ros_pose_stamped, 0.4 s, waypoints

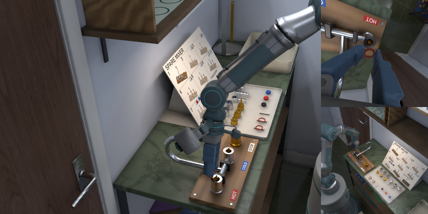R 290 439 108, -14 22 -97, -49 83 26, 26. Base. Camera -363 1015 924, 70 -45 -55, -58 -81 -8
pose: {position: {x: 0.2899, y: 0.4385, z: 0.1084}, orientation: {x: 0.261, y: -0.957, z: -0.124, w: 0.037}}
gripper: {position: 0.0262}
base: {forward: 0.0000, left: 0.0000, turn_left: 0.000}

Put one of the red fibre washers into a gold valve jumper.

pose: {position: {x: 0.2752, y: 0.4309, z: 0.1054}, orientation: {x: 0.261, y: -0.955, z: -0.135, w: 0.038}}
gripper: {position: 0.0000}
base: {forward: 0.0002, left: -0.0002, turn_left: 0.000}
